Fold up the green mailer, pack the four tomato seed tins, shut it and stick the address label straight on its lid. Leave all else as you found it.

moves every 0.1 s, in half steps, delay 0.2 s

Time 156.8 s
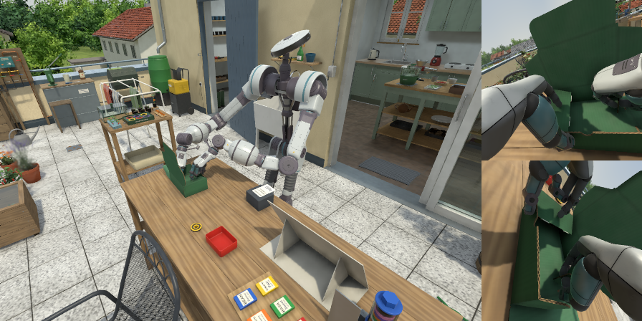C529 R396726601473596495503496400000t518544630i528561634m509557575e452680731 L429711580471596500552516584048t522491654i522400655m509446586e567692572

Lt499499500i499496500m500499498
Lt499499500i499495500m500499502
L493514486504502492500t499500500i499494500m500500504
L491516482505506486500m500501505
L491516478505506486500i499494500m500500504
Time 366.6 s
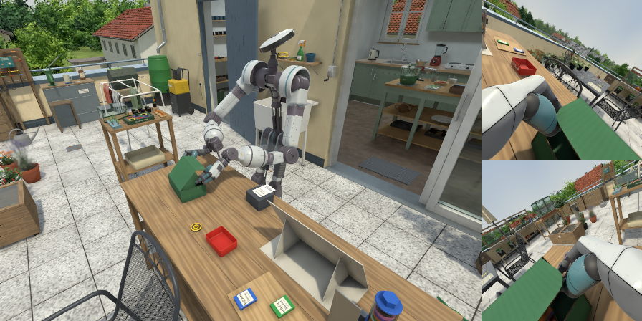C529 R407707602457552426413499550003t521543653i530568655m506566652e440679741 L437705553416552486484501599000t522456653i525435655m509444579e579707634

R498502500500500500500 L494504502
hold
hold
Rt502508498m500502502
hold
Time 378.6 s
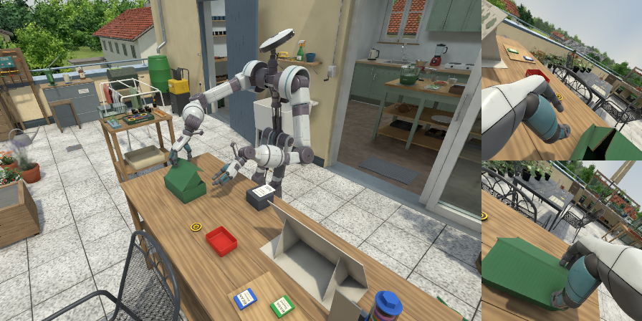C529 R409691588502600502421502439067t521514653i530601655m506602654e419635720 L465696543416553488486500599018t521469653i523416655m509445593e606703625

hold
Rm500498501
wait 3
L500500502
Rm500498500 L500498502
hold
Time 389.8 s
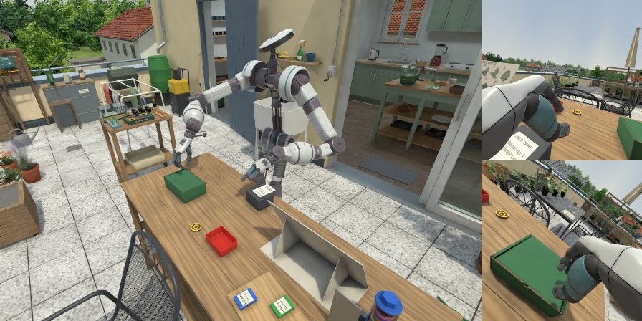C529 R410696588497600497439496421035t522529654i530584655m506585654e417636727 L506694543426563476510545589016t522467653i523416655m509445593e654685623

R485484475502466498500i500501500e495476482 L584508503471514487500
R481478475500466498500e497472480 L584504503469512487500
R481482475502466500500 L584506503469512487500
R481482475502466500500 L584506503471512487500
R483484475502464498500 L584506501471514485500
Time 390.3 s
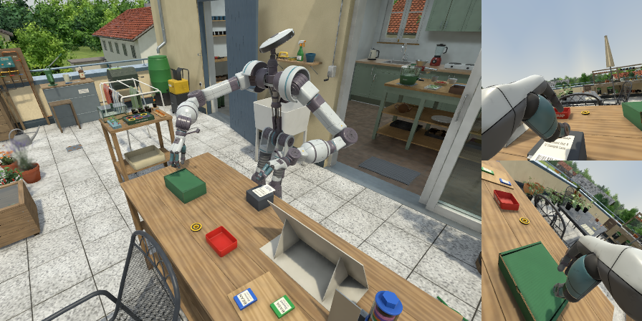C529 R405691581498600498469498405031t522532653i530583654m506584654e416627721 L531695543431564467529567569016t522467653i523416655m509445593e677674637

R483484475502464498500 L584506501471514487500
R481480473502464500500 L582506501471512487500
R483482473502466500500 L578506501474512489500
R483482473502466500500 L560504500478510491500
R485484477502468500500 L542504500484506493500
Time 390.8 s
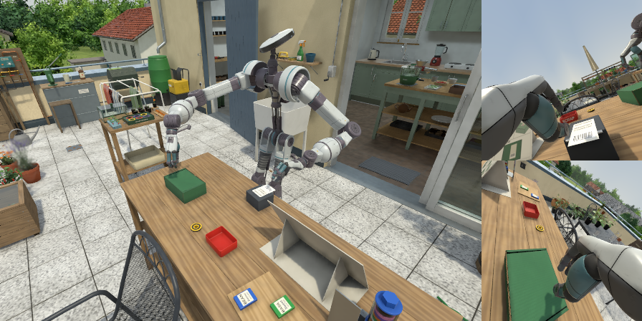C529 R400685574499600500501500400031t522532653i530584654m506584654e420625709 L553695544435563458545577545016t522467653i523416655m509445593e686671653

R489490484500478500500 L522502499
hold
R498502500
hold
hold
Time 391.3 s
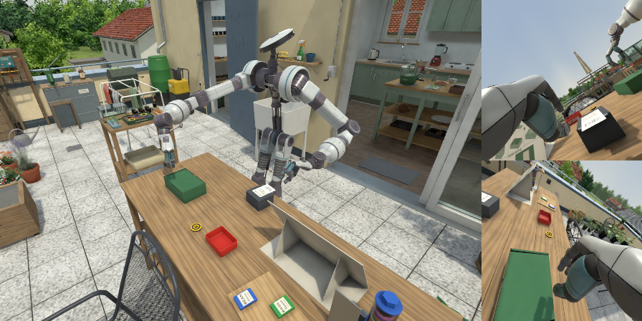C529 R398683570500600500520500402031t522532653i530584654m506584654e424624701 L561696543436562454550579536016t522467653i523416655m509445593e686672657

hold
hold
L500498500
L500498500
hold
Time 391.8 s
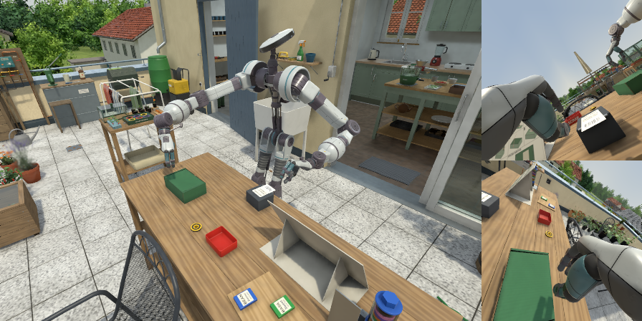C529 R398683570500600500520500402031t522532653i530584654m506584654e424624701 L561696544436562454550579536016t522467653i523416655m509445593e687672657

hold
hold
L473524515500502500500
L447548530
L431560533500502502500
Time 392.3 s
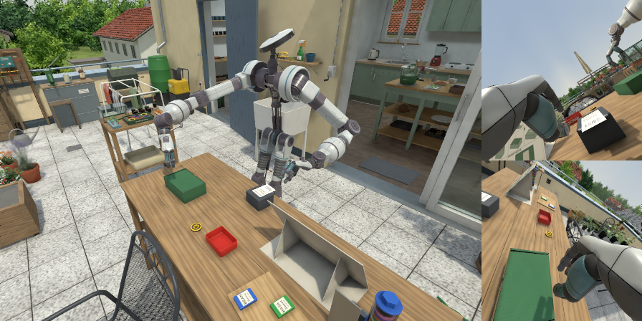C529 R398683570500600500520500402031t522532653i530584654m506584654e424624701 L560696544436562454550579536016t522467653i523416655m509445593e687672657

L431554523498504502500
L446538506
L468522491
L481512487
L488508490e489506486
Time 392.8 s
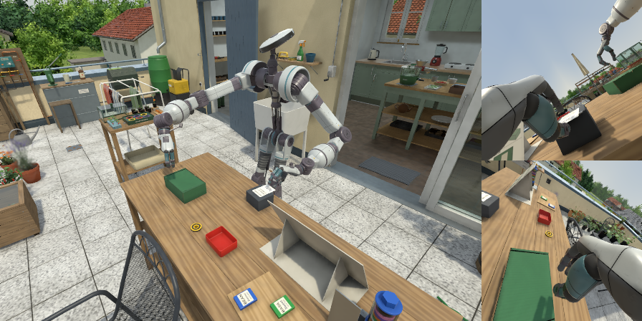C529 R397683570500600500520500402031t522532653i530584654m506584654e424624701 L544708549434561455550579534016t522467653i523416655m509445593e675684659

L494504496e494504494
Le498502500
hold
hold
hold
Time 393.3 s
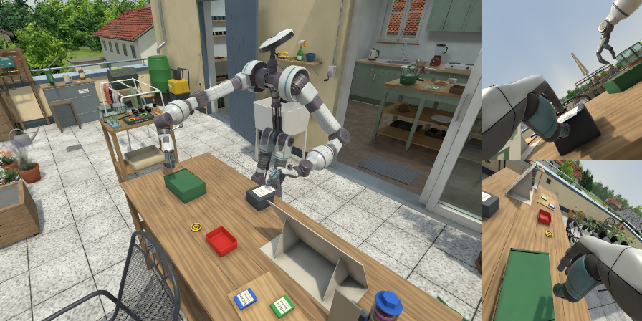C529 R397682570500600500520500402031t522532653i530584654m506584654e424624702 L542710547434561455550579534016t522467653i523416655m509445593e672686656

L500500498
Lt500497500i500503500
Lt500496500i501504500
Lt500496500i501504500
Lt500496500i501504500
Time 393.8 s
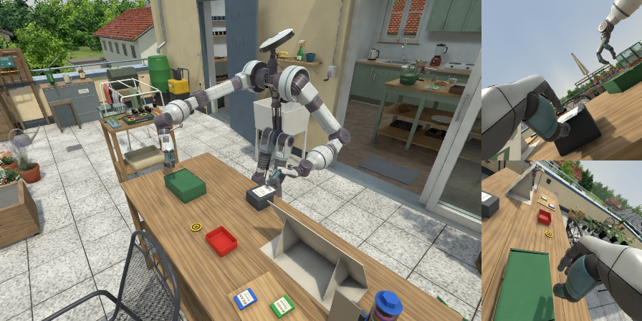C529 R398683570500600500520500402031t522532653i530584654m506584654e424624701 L542710547434561455551579534014t522466653i523418655m509445593e672686656

Lt500497500i500504500
Lt500497500i500504500
Lt499496500i500504500
Li500504500
Lt500496500i501504500
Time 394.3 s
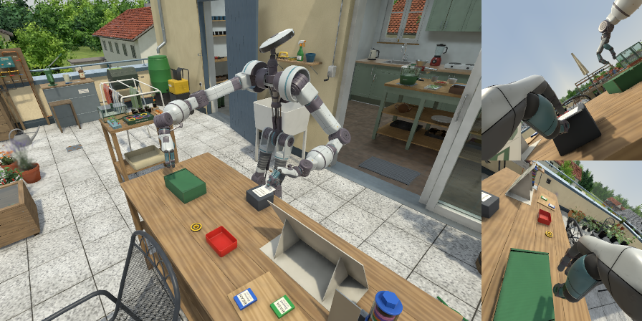C529 R398683570500600500520500402031t522532653i530584654m506584654e424624701 L542710547434561455551579534005t522460653i524424655m509445593e672686656

Lt500496500i500504500
Lt500496500i500504500
Lt500496500i500504500
Lt500496500i501505500
Lt500496500i501505500
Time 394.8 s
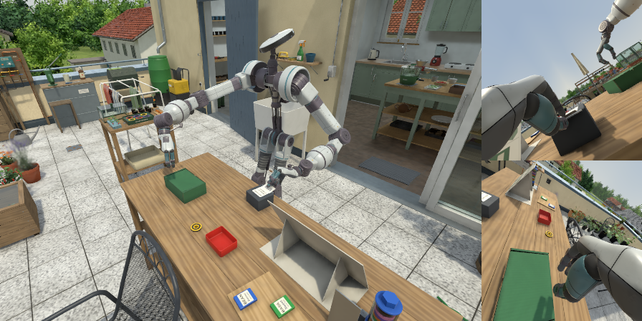C529 R398683570500600500520500402031t522532653i530584654m506584654e424624701 L542710547434561455551579534000t521454653i524431655m509445593e672686656

Lt500500499i500501500
Lt500497498i500504498m500500499
Lt501494498i501506497m500501496
hold
Lm500500496
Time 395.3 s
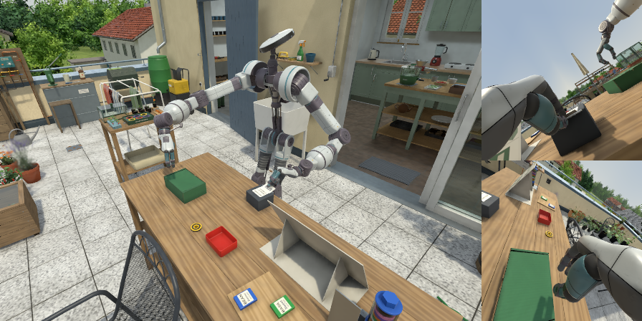C529 R398683570500600500520500402031t522532653i530584654m506584654e424624701 L542710547434561455550579534000t521452653i525433655m509446591e672686656

L500480502t500496499m500500496
L502444502m500500496
L508414506m500500496
L514404509500500498500m500500496
L518406511m500499497
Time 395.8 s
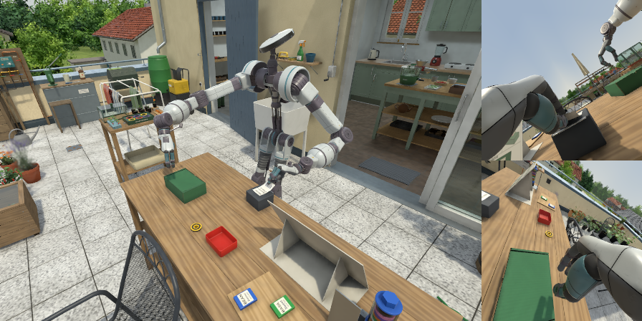C529 R397683570500600500520500402031t522532653i530584654m506584654e424624701 L542702547434561455550579534000t521451653i525434654m509446585e675683654

L519406513500500500500t501496499m500499498
L491428514500498502500
L441466516502496502500
L405494516502496502500e459514432
L390504514502494502500e443526426
